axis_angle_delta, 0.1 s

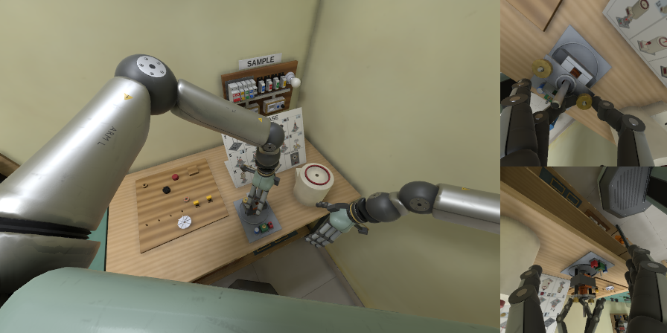R 400 -207 947, 11 46 -88, -97 25 1, 126, tips 0 -76 145, 23 74 147, 0 74 147, -23 74 146. L 495 -3 958, 0 1 -100, 92 -39 0, 18, tips 0 20 144, 23 -84 143, 0 -16 146, -23 -89 140. Base. Head 7 51. Camera 131 7 1575, 62 7 -78, 11 -99 0

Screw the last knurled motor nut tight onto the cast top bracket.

right position: 0.0 0.0 0.0; thumb: 0.0 0.0 0.0; index: 0.0 0.0 0.0; middle: 0.0 0.1 0.0; ring: 0.0 -0.1 0.0
left position: -0.1 -0.1 0.1; rotation: -0.03 0.00 1.00 13.0; gripper: 0.3; thumb: 0.0 -0.5 -0.1; index: 0.0 -0.1 0.0; middle: 0.0 0.7 -0.2; ring: 0.0 -0.1 -0.1
